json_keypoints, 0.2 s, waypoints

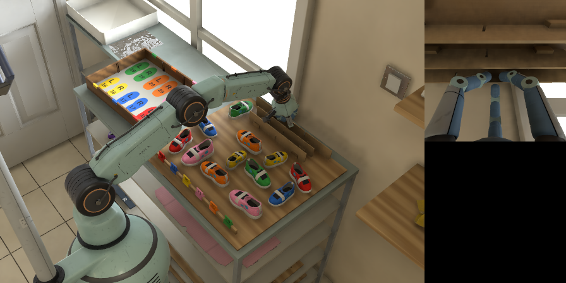R -108 -781 880, 0 -37 -93, 86 -47 19, 18, tips 0 -17 147, 15 8 146, -15 8 146. Base. Camera -960 319 2144, 53 -45 -71, -64 -77 1
{"arm": {"points": [-108.1, -736.8, 991.3, -123.8, -772.2, 876.2, -91.4, -789.9, 883.4], "thumb": [0.0, -16.9, 146.6], "index": [14.5, 8.3, 146.3], "middle": [-14.6, 8.4, 146.3]}, "base": [0.0, 0.0, 0.000]}

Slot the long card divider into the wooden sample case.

{"arm": {"points": [-108.1, -736.7, 981.3, -123.9, -772.2, 866.2, -91.3, -789.9, 873.4], "index": [14.8, 8.6, 146.4], "middle": [-14.8, 8.6, 146.4]}, "base": [0.0, 0.1, 0.000]}
